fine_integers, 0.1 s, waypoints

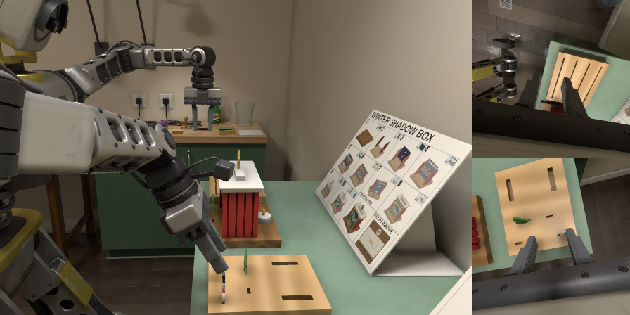R 410 -224 91, 49 -2 -87, -6 -100 -1, 46. L 414 336 190, 0 0 -100, 100 -6 0, 34. Base. Camera 359 -724 409, 14 95 -29, 99 -14 2
41003,-22362,9139,30292,-973,7919,4625,41411,33554,18979,-22904,-21486,-8,3408,0,0,0

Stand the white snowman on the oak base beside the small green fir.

41327,-24284,9157,30243,-990,7917,4625,41455,33549,18942,-22780,-21385,24,3408,-67,2,1
